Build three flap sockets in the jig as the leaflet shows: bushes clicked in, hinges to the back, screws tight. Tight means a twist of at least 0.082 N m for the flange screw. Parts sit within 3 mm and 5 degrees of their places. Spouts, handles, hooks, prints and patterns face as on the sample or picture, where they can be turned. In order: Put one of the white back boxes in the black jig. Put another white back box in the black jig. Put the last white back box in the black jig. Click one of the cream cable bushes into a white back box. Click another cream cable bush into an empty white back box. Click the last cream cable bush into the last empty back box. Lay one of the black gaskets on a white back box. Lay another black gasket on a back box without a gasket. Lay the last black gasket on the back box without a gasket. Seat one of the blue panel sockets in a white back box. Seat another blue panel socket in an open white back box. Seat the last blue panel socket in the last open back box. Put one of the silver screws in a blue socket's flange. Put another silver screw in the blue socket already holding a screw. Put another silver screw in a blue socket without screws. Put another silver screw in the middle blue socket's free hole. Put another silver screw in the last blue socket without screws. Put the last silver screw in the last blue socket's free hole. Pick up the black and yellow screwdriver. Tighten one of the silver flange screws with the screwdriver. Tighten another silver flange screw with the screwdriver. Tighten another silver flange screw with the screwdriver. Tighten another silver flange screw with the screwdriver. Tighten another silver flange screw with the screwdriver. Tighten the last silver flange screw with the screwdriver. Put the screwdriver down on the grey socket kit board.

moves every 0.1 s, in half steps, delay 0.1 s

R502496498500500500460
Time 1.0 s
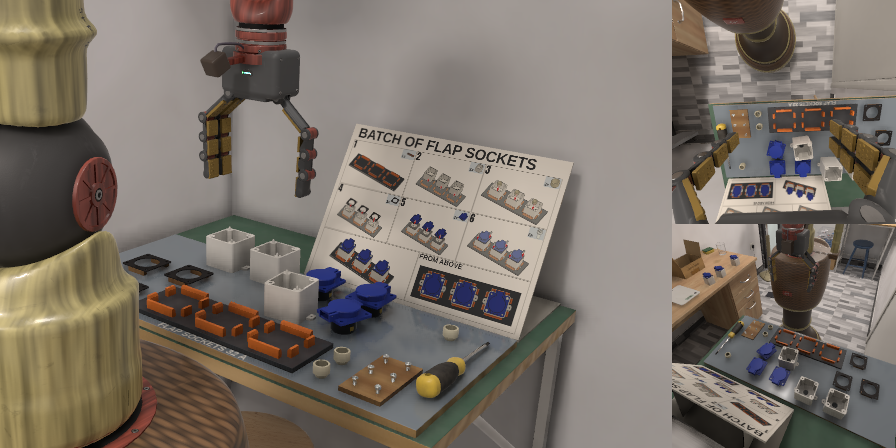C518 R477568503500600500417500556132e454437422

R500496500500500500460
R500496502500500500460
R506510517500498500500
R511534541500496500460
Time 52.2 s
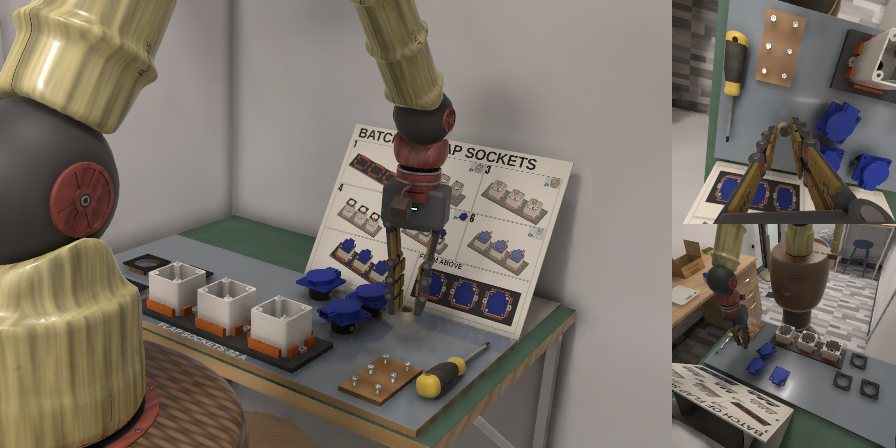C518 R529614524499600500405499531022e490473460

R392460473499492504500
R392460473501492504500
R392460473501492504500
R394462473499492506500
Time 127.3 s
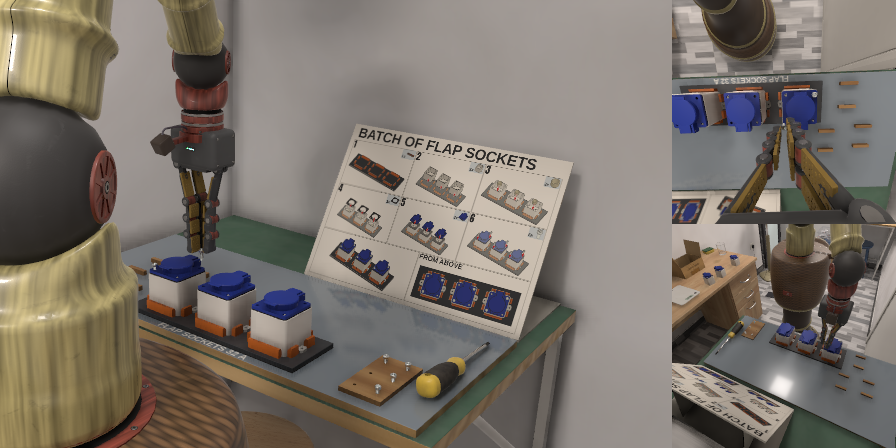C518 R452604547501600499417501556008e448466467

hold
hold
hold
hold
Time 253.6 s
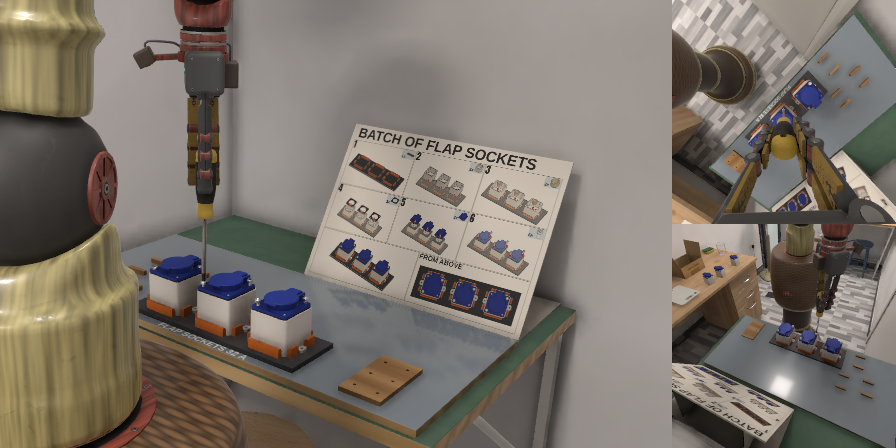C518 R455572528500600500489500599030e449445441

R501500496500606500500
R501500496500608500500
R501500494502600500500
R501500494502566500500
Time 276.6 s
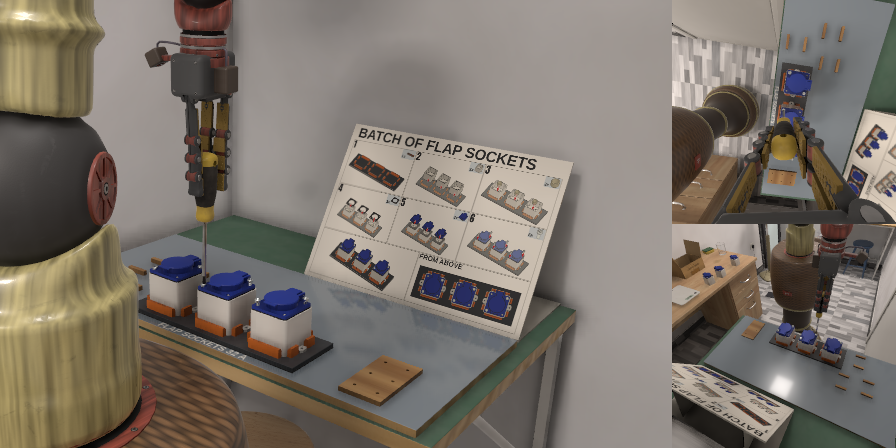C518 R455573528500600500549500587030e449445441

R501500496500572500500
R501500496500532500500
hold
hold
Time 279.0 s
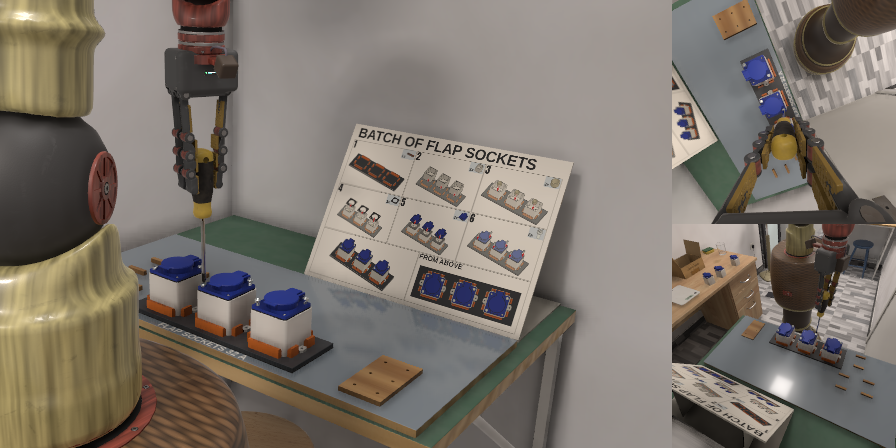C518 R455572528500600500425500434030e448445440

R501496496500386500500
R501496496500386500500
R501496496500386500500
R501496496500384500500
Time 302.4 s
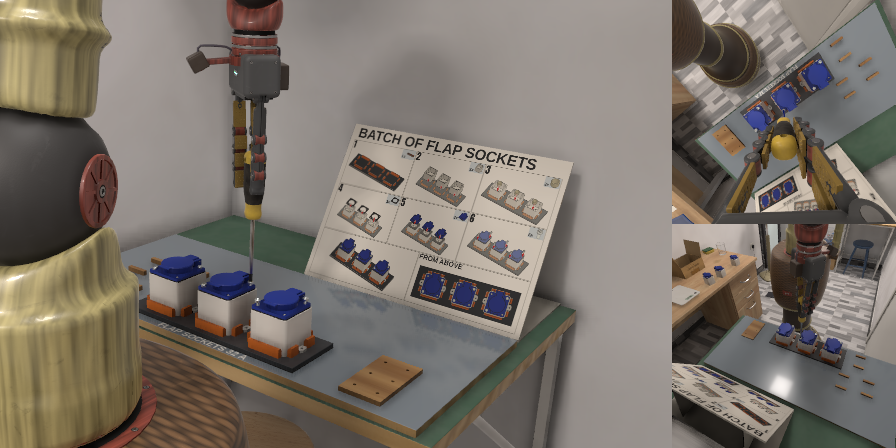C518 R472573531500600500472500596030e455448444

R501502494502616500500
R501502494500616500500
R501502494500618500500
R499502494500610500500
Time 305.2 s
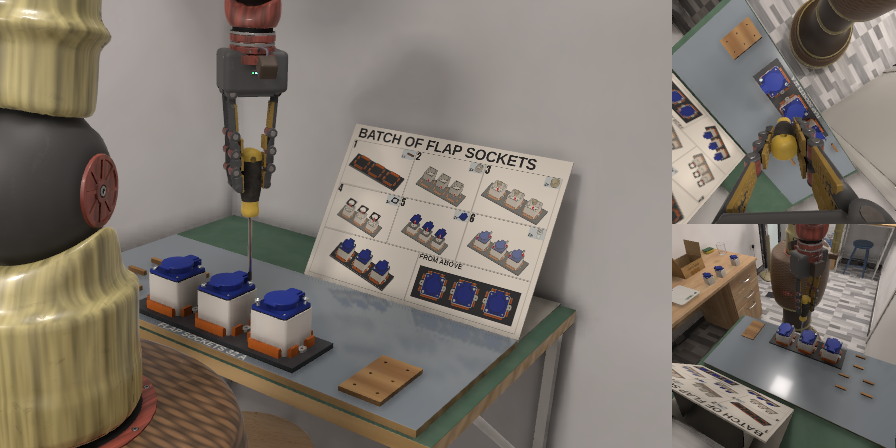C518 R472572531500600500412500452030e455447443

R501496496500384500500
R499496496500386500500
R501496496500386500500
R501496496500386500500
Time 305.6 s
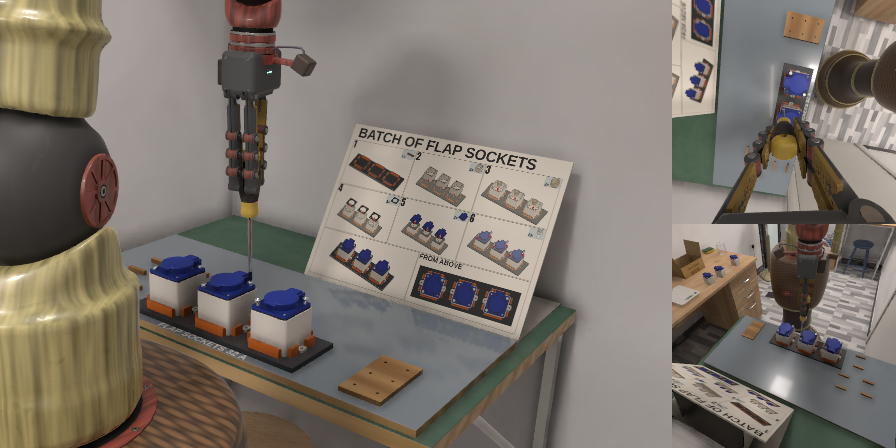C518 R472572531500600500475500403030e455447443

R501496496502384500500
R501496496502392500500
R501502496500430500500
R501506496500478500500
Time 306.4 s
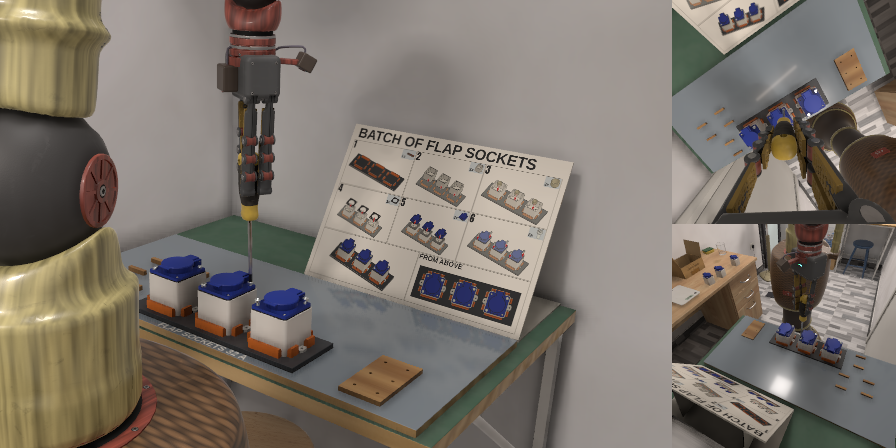C518 R472573531500600500537500407030e455447443

R500500498500618500500
R500500498500618500500
R500500498500616500500
R502500498500616500500
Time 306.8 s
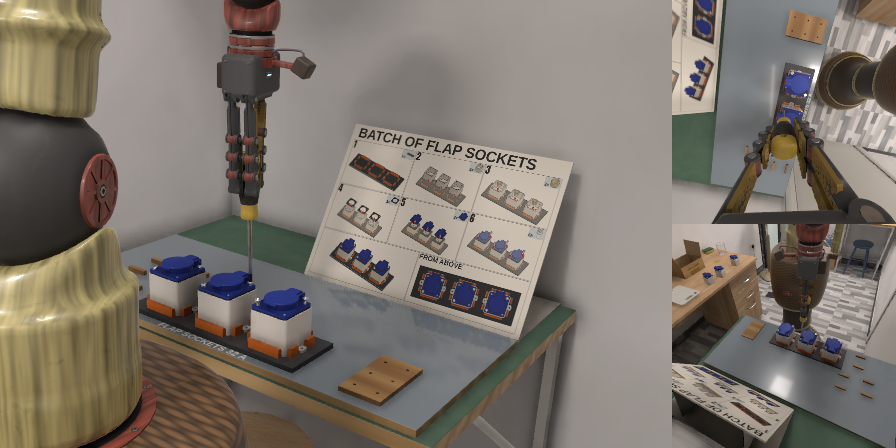C518 R472573531500600500458500409030e455447444

R502502498500616500500
R501502496500618500500
R501502496500618500500
R503502495500616500500
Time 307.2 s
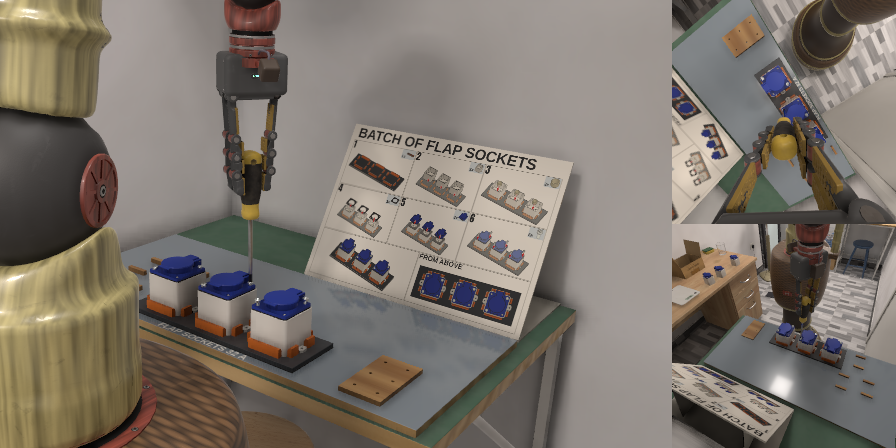C518 R472573531500600500405500467030e455448444

R503502495500616502500
R503502495500618502500
R501502496500618500500
R501502496500616500500
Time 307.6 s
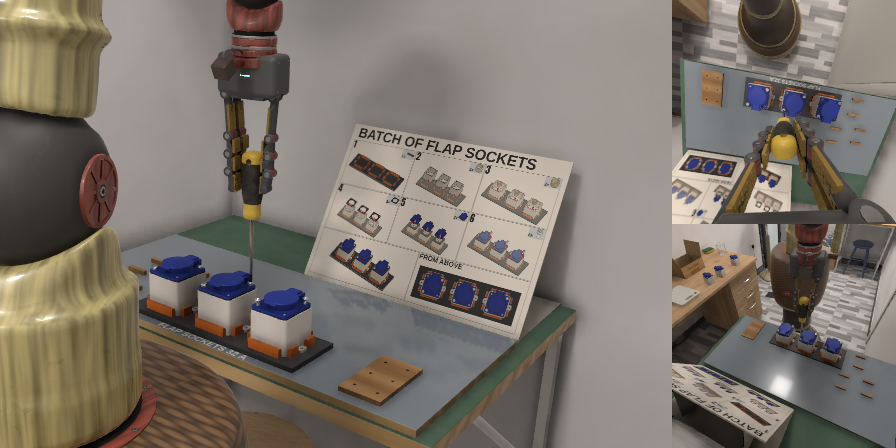C518 R472573531500600500411500546030e455448444

R501502494500616500500
R501502494500618500500
R501502494500618500500
R501502494500616500500
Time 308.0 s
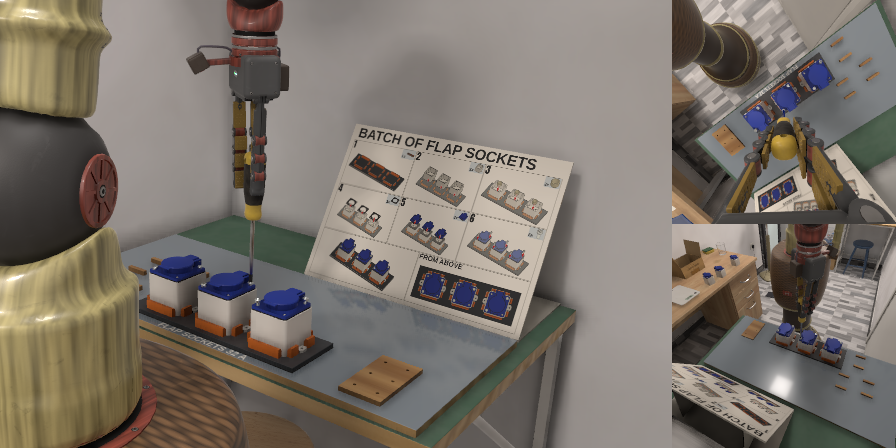C518 R472573531500600500472500596030e455448444

R501502494500616500500
R501502494502618500500
R499502494502618500500
R499502494500610500500
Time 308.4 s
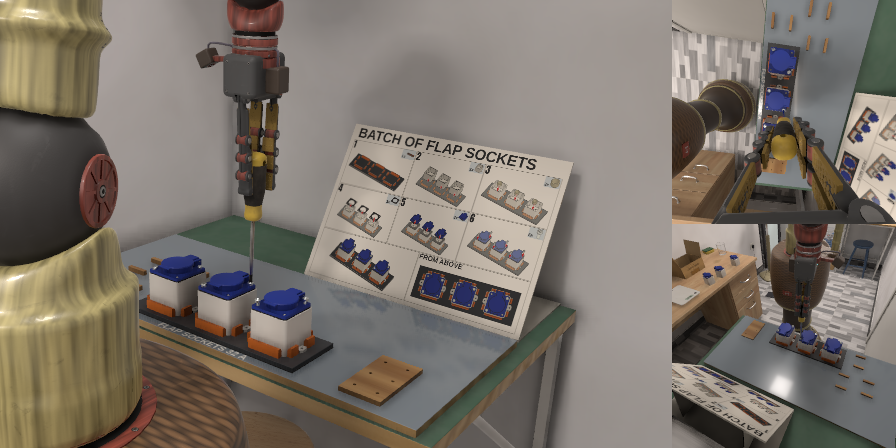C518 R473573531500600500550500587030e455448444

R499502496500572500500
hold
hold
R501500494502502500500
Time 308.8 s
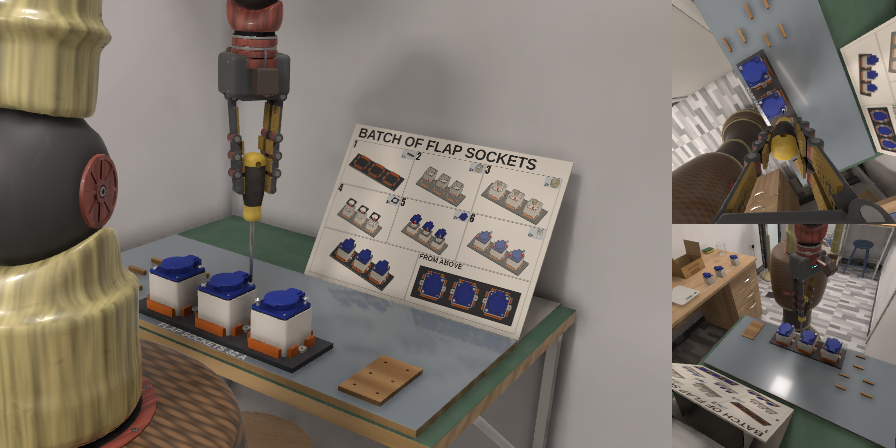C518 R472573531500600499586500551030e455448444

hold
hold
R500494498
R500488498500494500500
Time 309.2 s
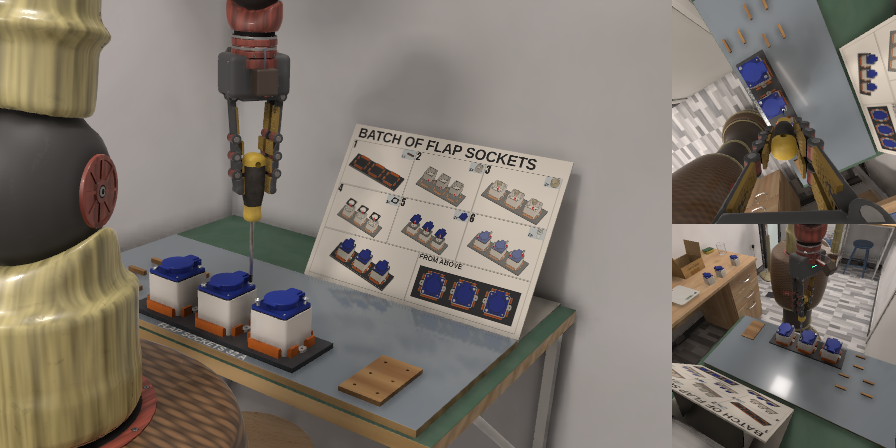C518 R472573530500600500586500550030e455447444

R502488498500456500500
R502492498500414500500
R501496496500390500500
R500496498500386500500
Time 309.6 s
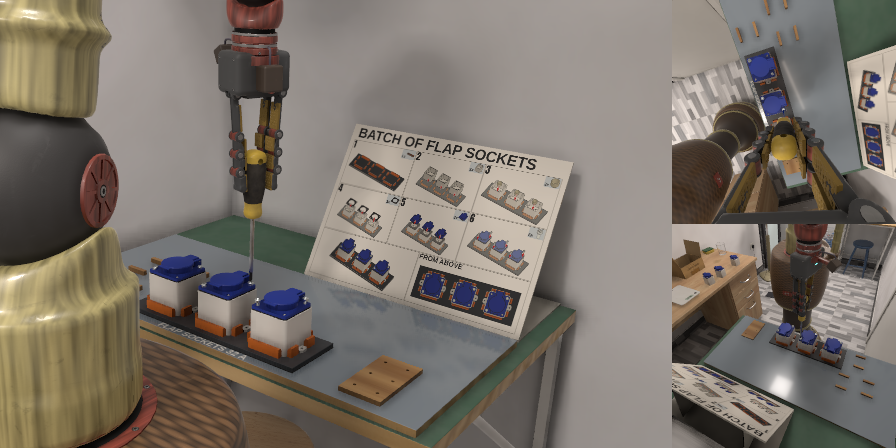C518 R473572531500600500568500573030e455447443

R500496498500384500500
R500496500500384500500
R500496498500384500500
R500494498500386500500
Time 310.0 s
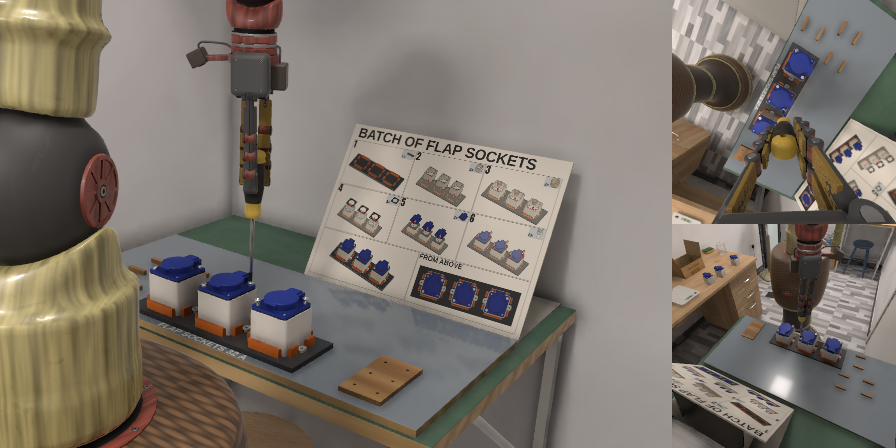C518 R472572531500600500494500600030e455447443

R500496498500386500500
R500496498500386500500
R497496496500384500500
R497496496500384500500
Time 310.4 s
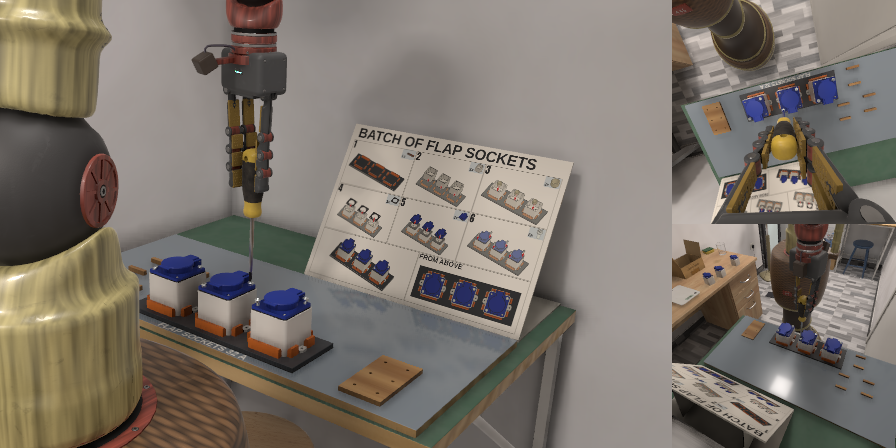C518 R472572531500600500424500565030e455447444

R499496496500384500500
R499496496500386500500
R499496496500386500500
R499496496500384500500
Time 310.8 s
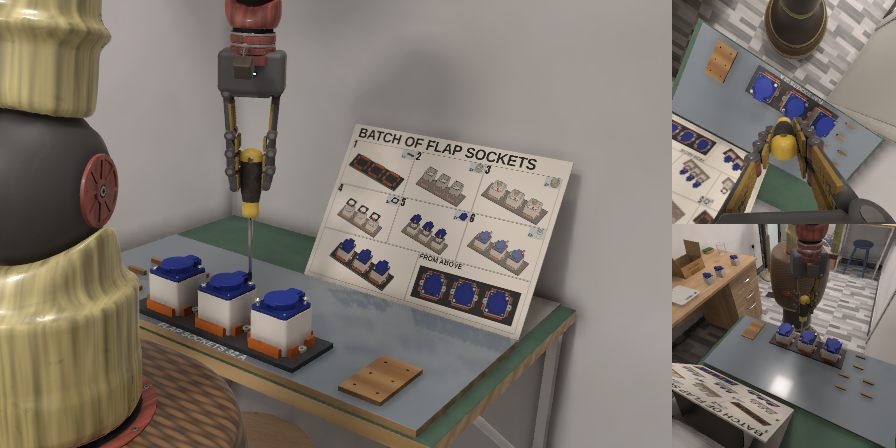C518 R472572531500600500401500490030e455447443

R499496494500384500500
R501496494500386500500
R501496494500386500500
R501496496500384500500
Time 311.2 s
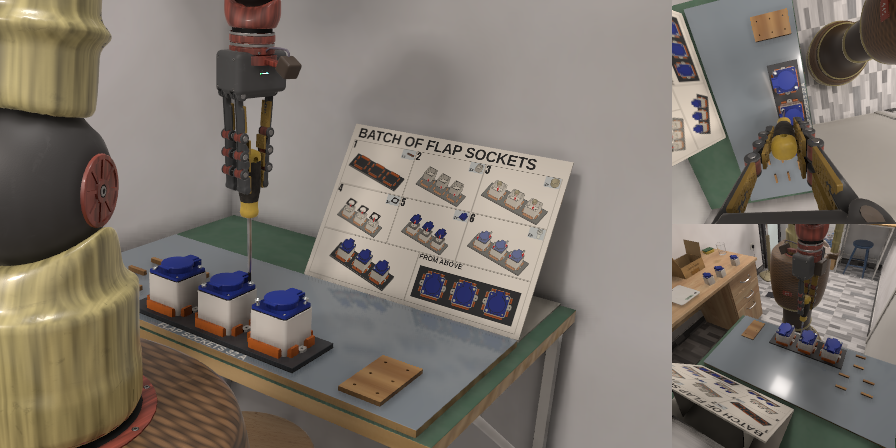C518 R471572531500600500439500421030e455447443

R501496496500384500500
R501496496500384500500
R501496496502386500500
R501496496502392500500
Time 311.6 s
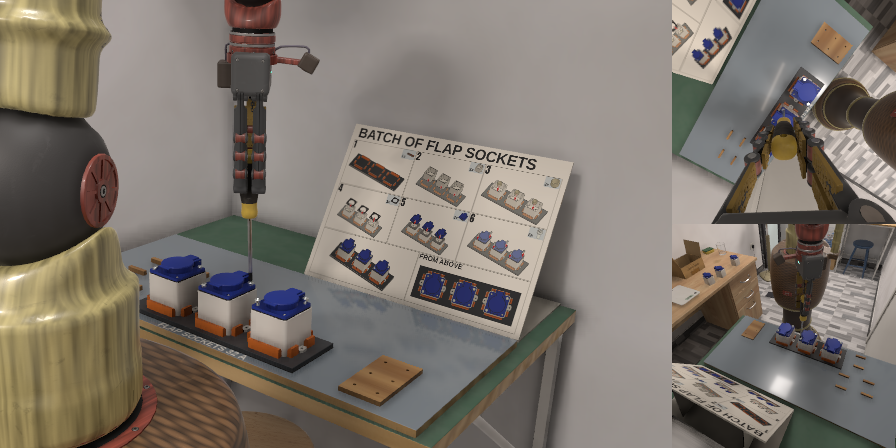C518 R472572531500600499515499401030e455447443

R501502496500430500500
R501508496500478500500
R500508498500540500500
R500502498500586500500
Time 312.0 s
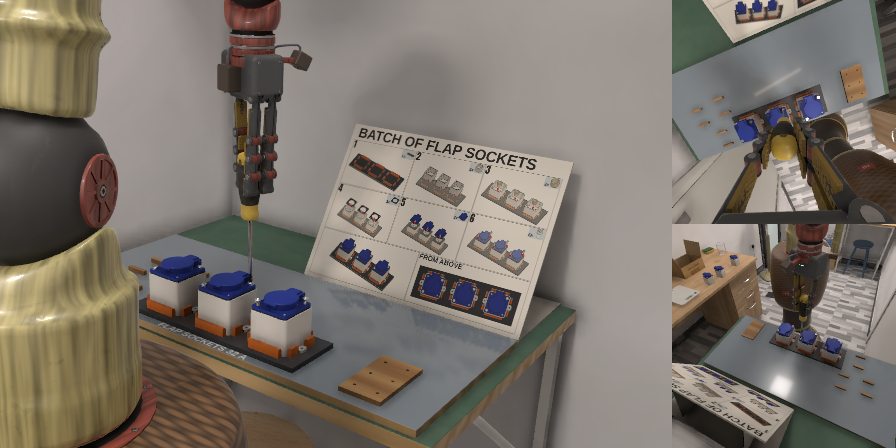C518 R472573530500600500560500420030e455447443

R500502498500612500500
R500502498500616500500
R502500498500616500500
R502502498500616500500
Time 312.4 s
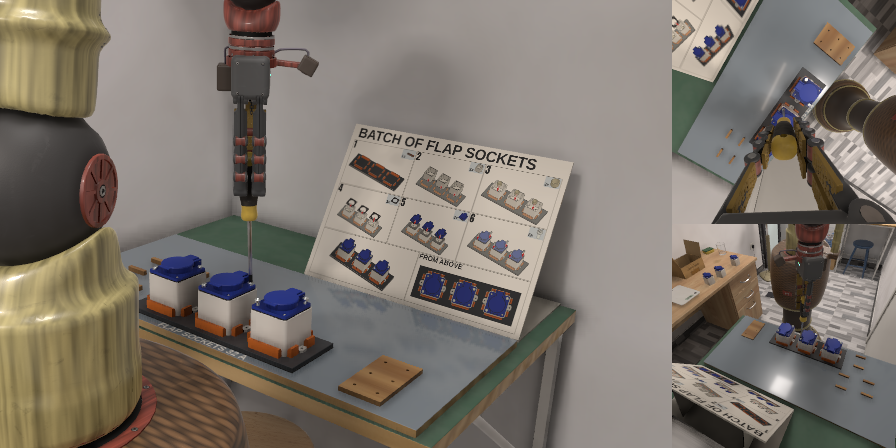C518 R472573531500600500498500400030e455447444

R502502498500618500500
R502502498500618500500
R502502498500618500500
R501502496500618500500
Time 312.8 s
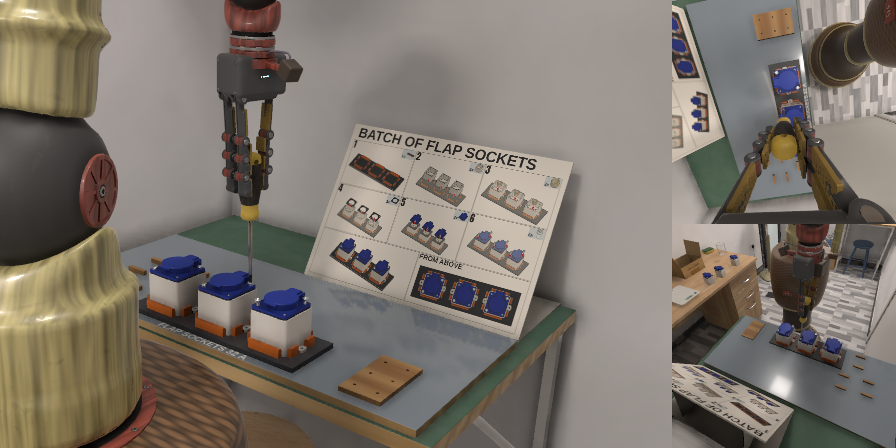C518 R472573531500600500426500433030e455448444

R501502496500618500500
R501502496500616500500
R501502496500616500500
R501502496500618500500
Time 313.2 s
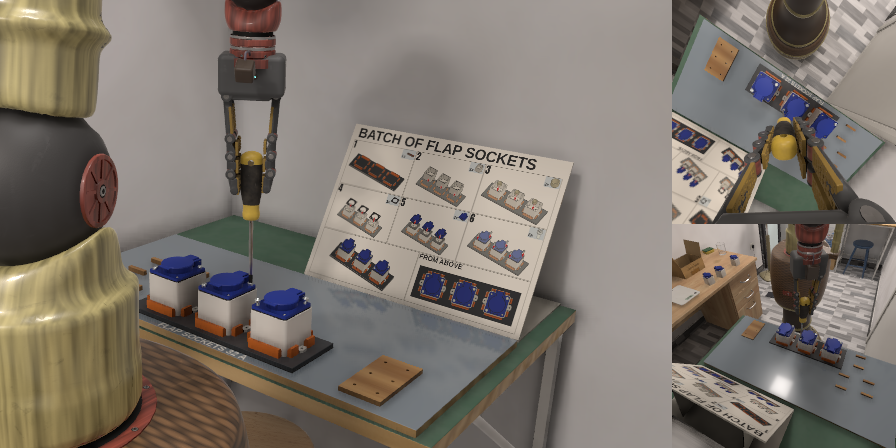C518 R472573531500600500400500507030e455448444

R503502495500618502500
R503502495500616502500
R501502494500616502500
R501502494500618500500
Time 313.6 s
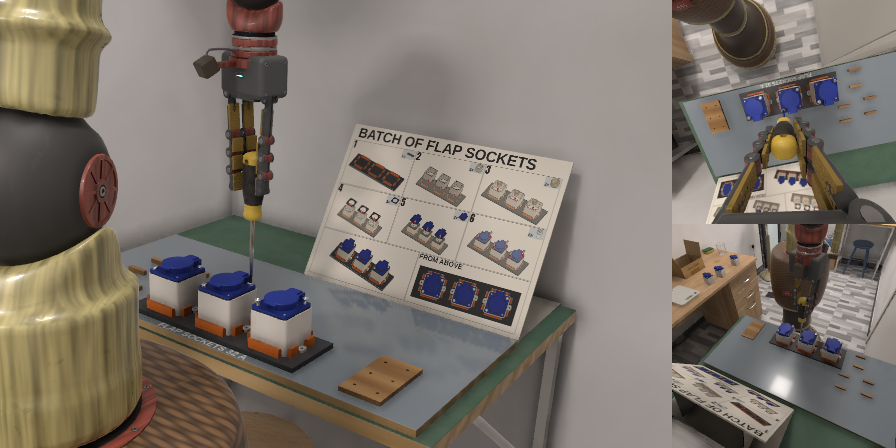C518 R472573531500600500436500577030e455448444

R501502494500618500500
R501502494500618500500
R501502494500616500500
R499502494500616500500
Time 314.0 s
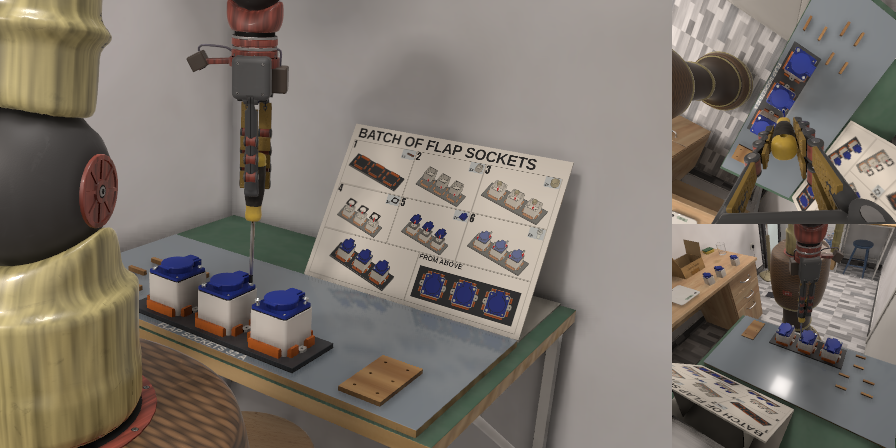C518 R473573531500600500512500599030e455448444

R499502494500618500500
R499502494500610500500
R501502494502572502500
R501502494502532502500
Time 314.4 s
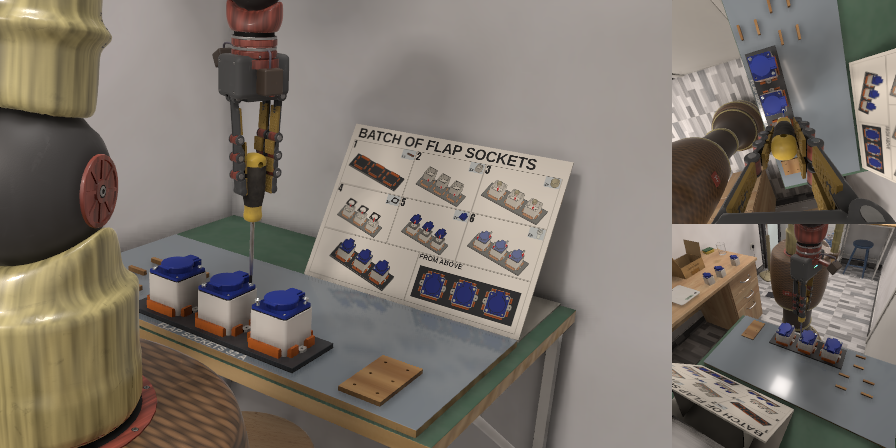C518 R472573531500600500579500561030e455448444

hold
R499500496500502500500
hold
hold
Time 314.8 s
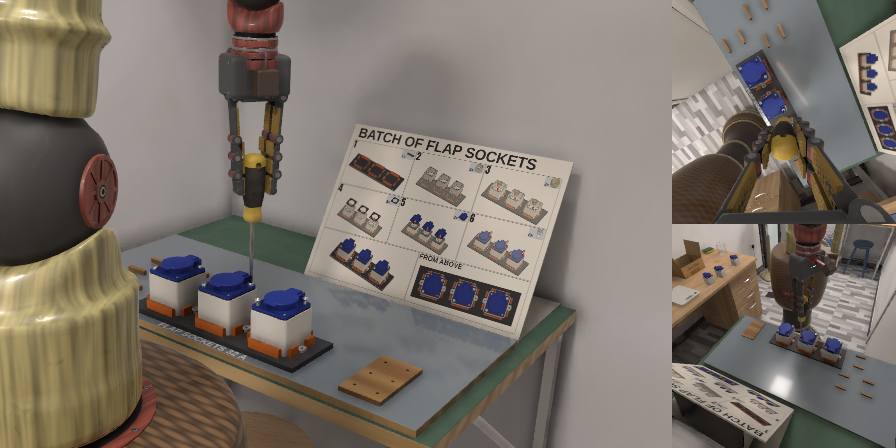C518 R473573531500600500587500550030e455447444

R499494496
R499490496500492500500
R500488498500456500500
R502490498500414500500
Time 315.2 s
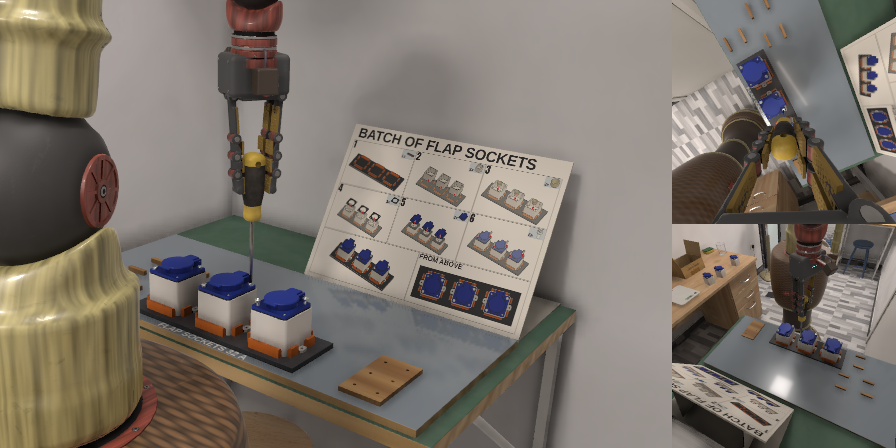C518 R472573531500600500584500554030e455447443

R502494498500390500500
R502496498500386500500
R500496500500386500500
R500496500500386500500
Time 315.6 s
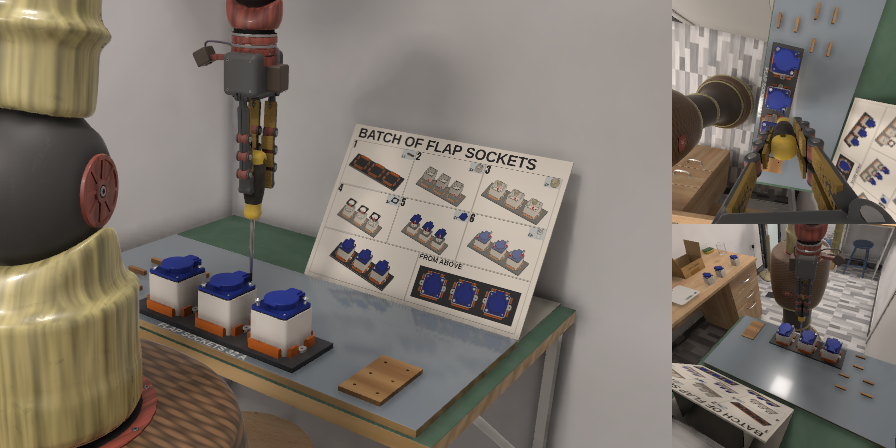C518 R473572531500600500525500597030e455447443

R500496498500384500500
R500496498500384500500
R499496496500384500500
R500496498500386500500
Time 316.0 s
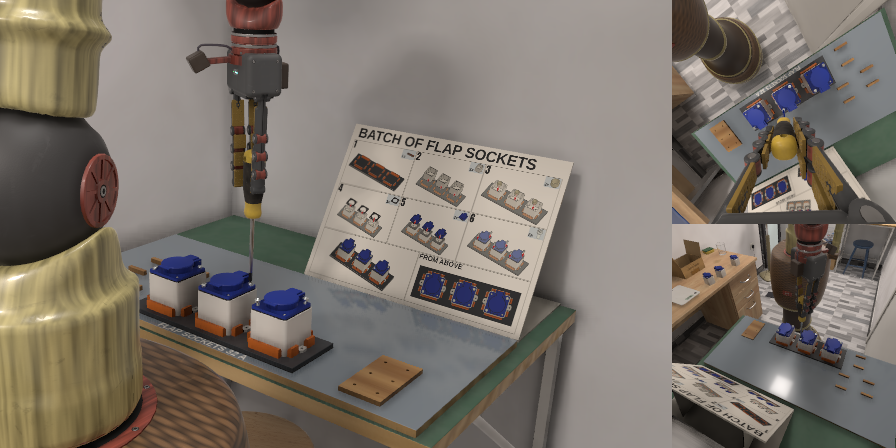C518 R472572531500600500447500585030e455447444

R497496496500386500500
R498496498500386500500
R499496496500384500500
R499496496500384500500
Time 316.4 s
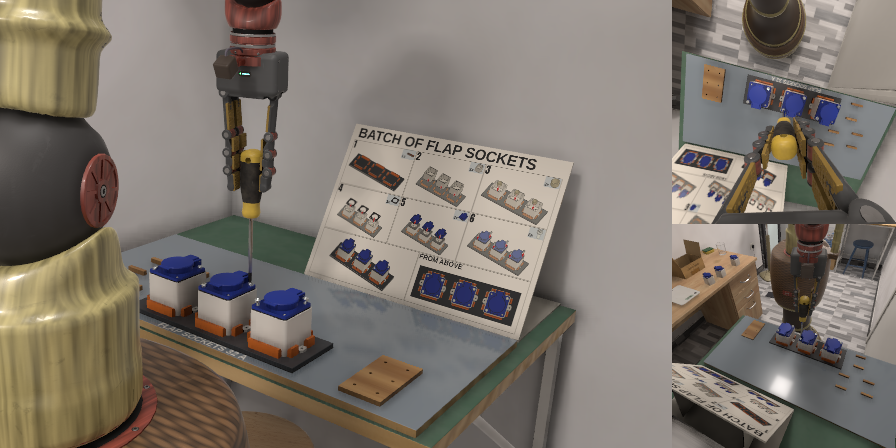C518 R472572531500600500402500520030e455447444

R499496496500384500500
R499496496500386500500
R499496494500386500500
R501496494500384500500
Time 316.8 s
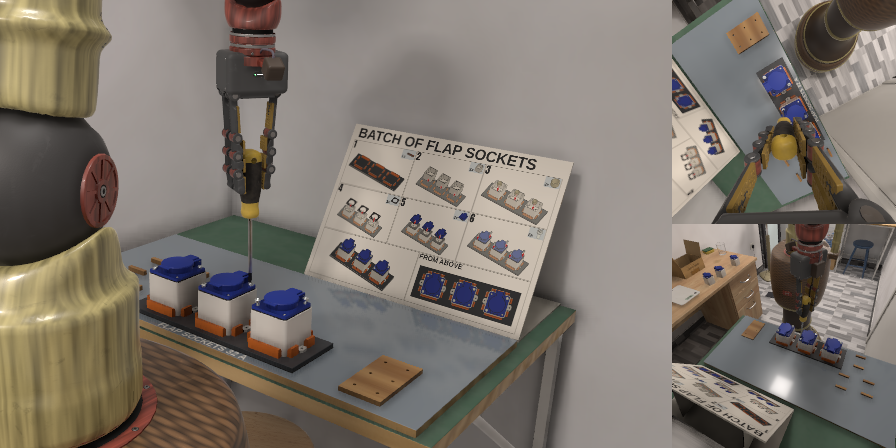C518 R472572531500600500418500443030e455447444

R501496494500384500500
R501496496500384500500
R501496496500386500500
R501496496500386500500
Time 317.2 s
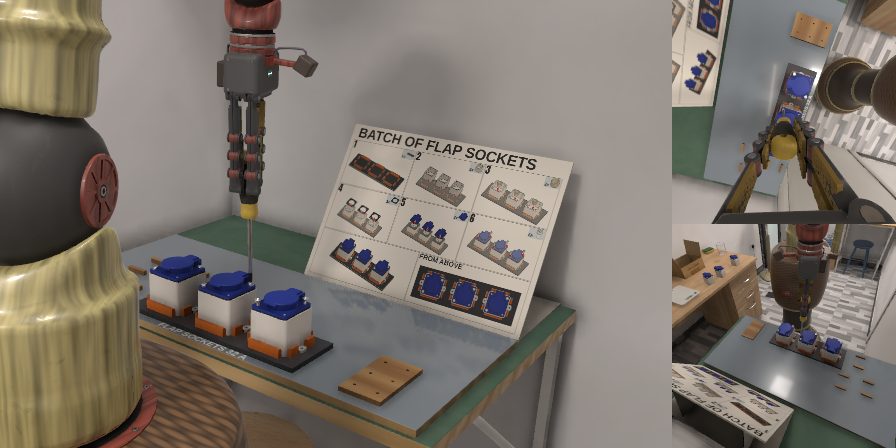C518 R472572531500600500485500401030e455447443

R501496496500386500500
R501496496502392500500
R501502496502428500500
R501506496500478500500
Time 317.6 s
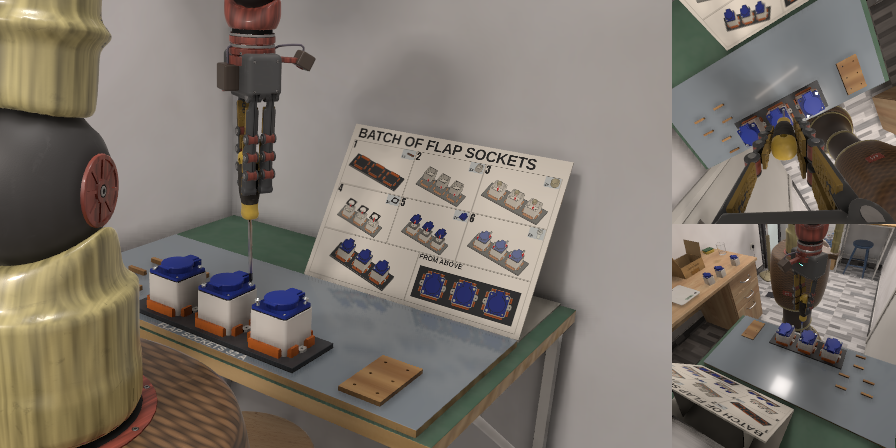C518 R472573530500600500557500418030e455447443

R500506498500538500500
R500502498500582500500
R500502498500606500500
R500502498500610500500
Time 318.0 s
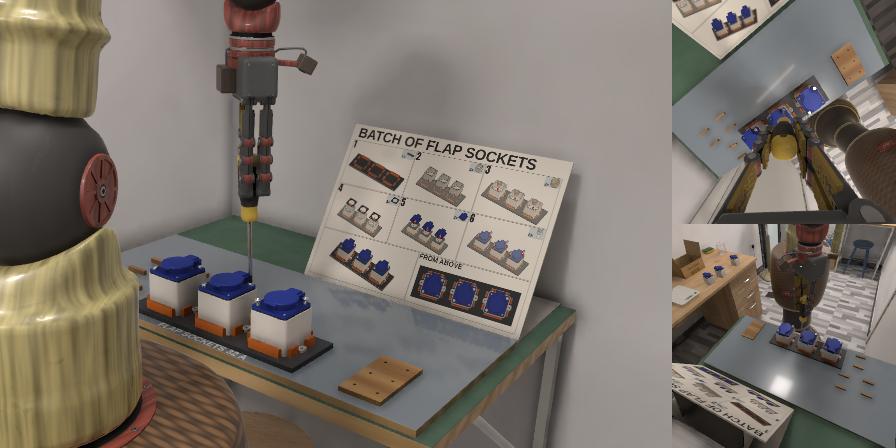C518 R472573531500600500529500404030e455447444

R500502498500612500500
R502502498500612500500
R502502498500612500500
R501502496500610500500
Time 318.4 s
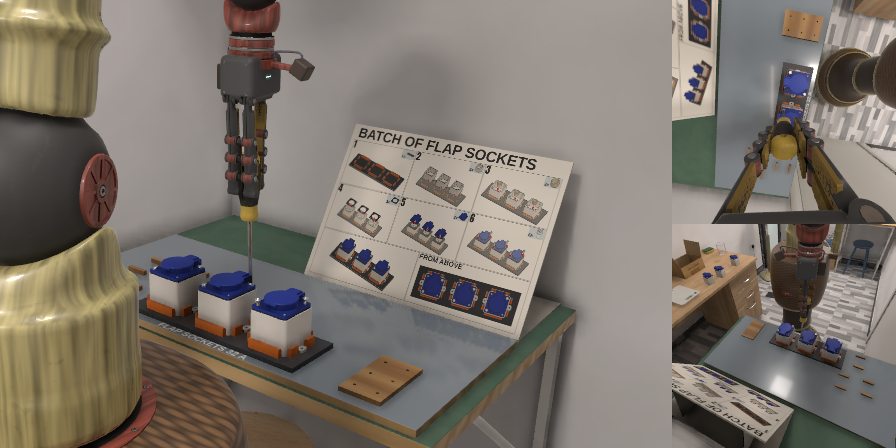C518 R472573531500600500454500411030e455448444

R501502496500610500500
R501502496500612500500
R502500498500612500500
R502500498500612500500
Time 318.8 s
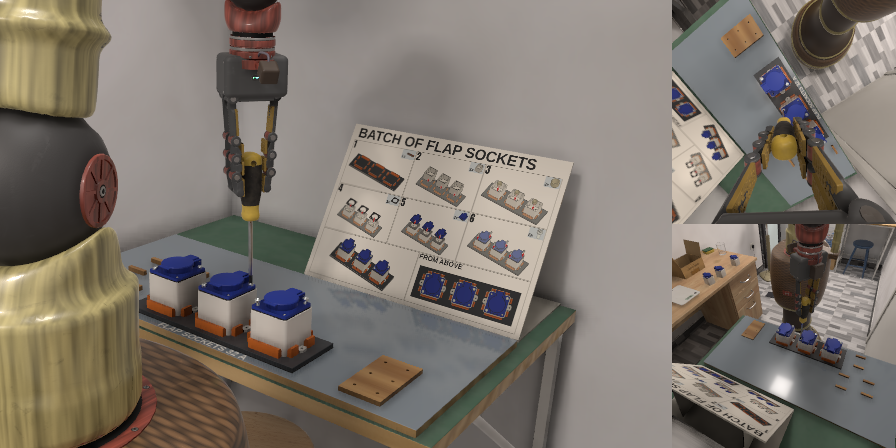C518 R472573531500600500405500468030e455448444

R501500496500612500500
R503500495500612500500
R503500495500612500500
R503502495500614500500
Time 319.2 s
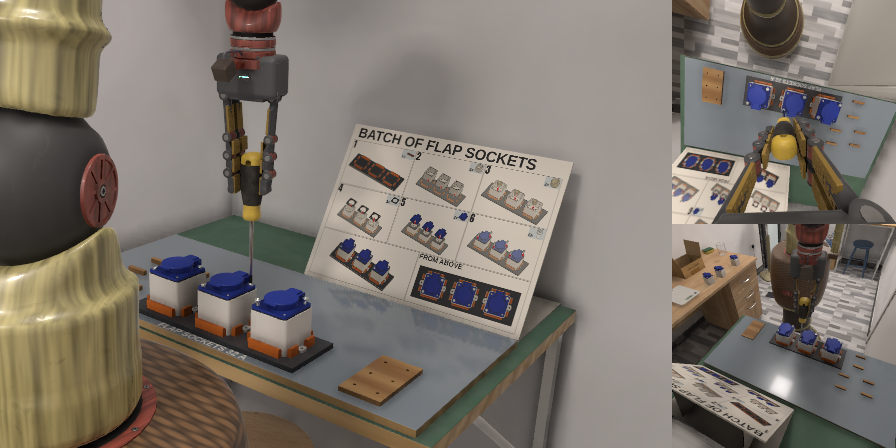C518 R472573531500600500409500542030e455448444

R501500496500614500500
R501500494500614500500
R501500494500614500500
R501500494500614500500
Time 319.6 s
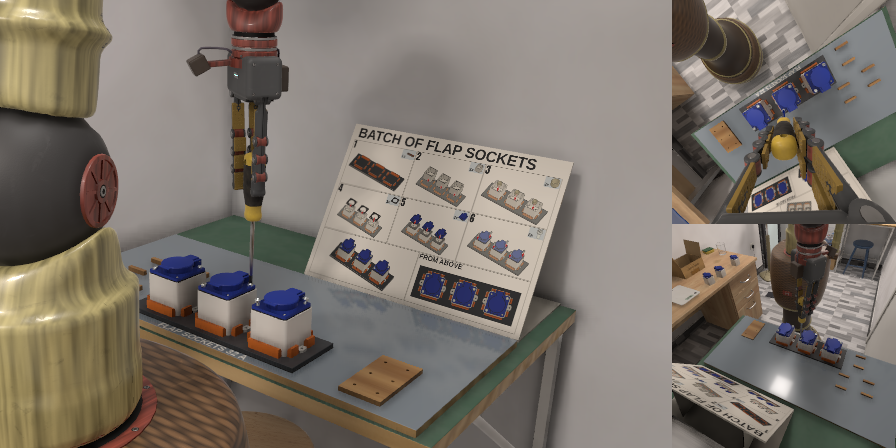C518 R472573531500600500465500594030e455448445

R501500494500614502500
R501500494502606502500
R501500494502572500500
R499500496500534500500
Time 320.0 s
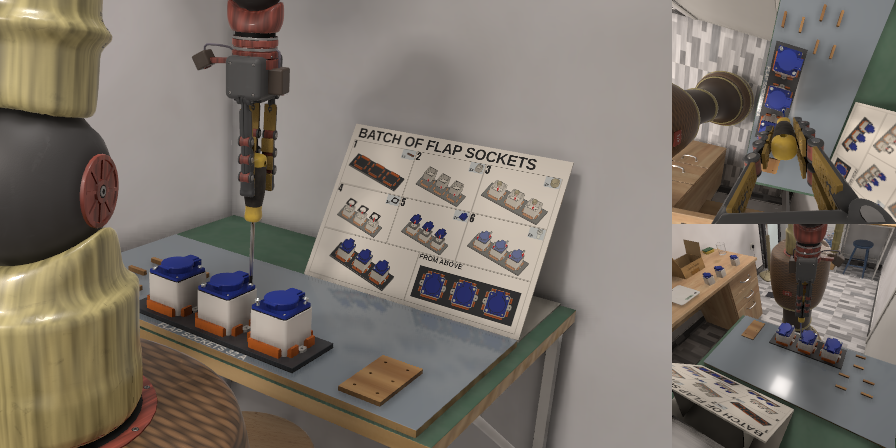C518 R473573531500600500535500594030e455448444

hold
hold
hold
R501500496502494502500
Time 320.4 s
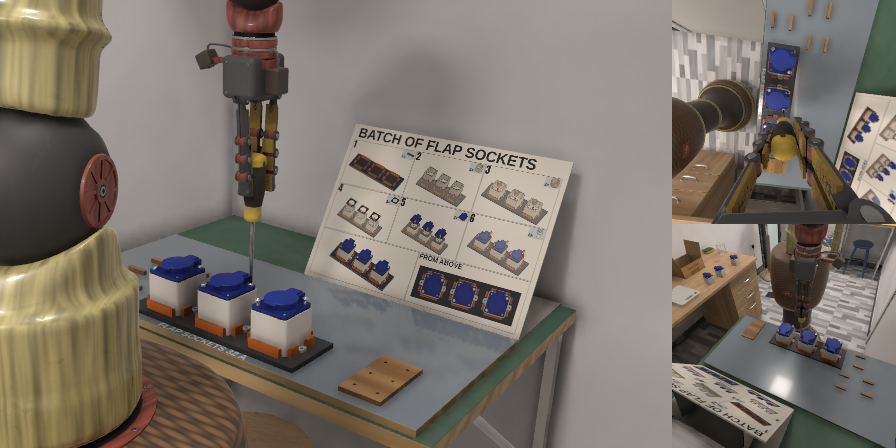C518 R473573531501600500541500591030e455448444

R501498496500486502500
R499488496500486500500
R501476494500492500500
R504466481500490500500
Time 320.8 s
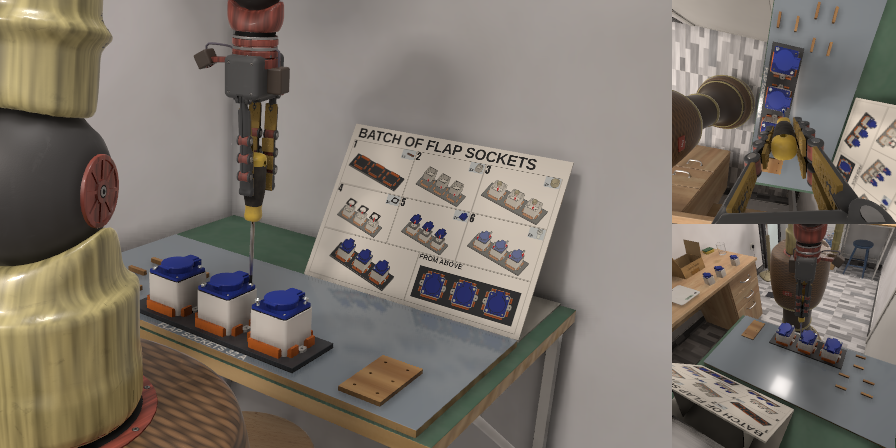C518 R473573531500600500534500594030e455448444

R509464465500482500500
R512470450500472500500
R514474442500468500500
R516480438500466500500
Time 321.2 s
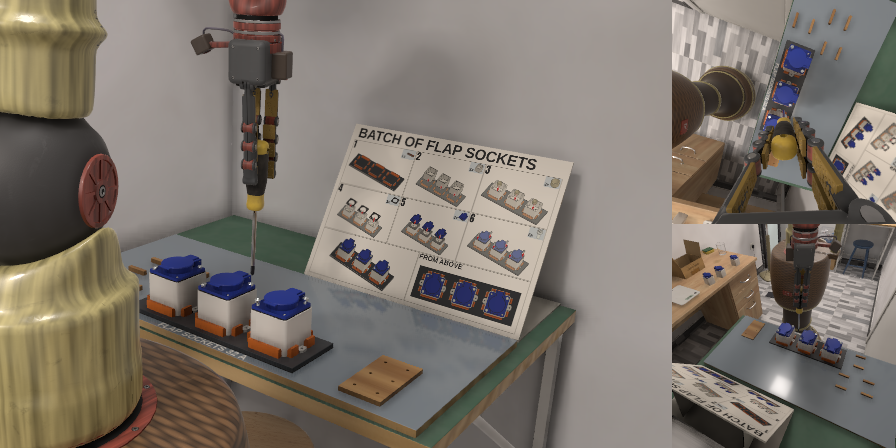C518 R474567524500600500520500598030e455444437

R514482442498468500500
R511486455498476500500
R508490470498478500500
R503494487500452500500
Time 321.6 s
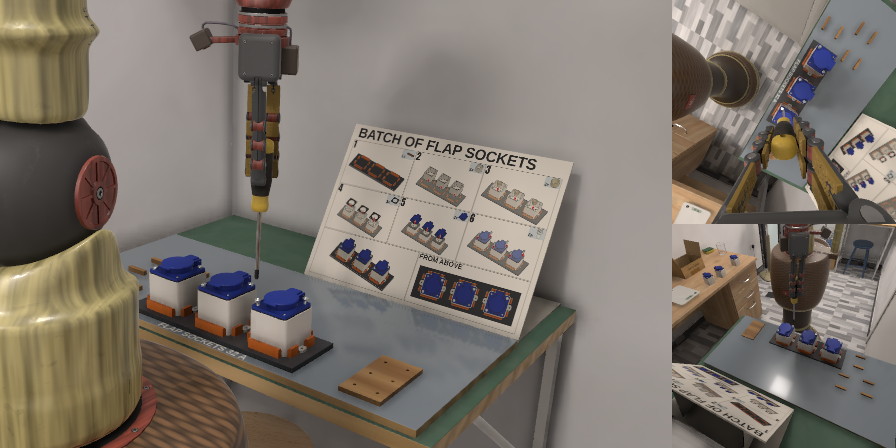C518 R477564514500600500500500600030e454440428

R501496494500418500500
R500496498500398500500
R499496496500396500500
R499496496500396500500
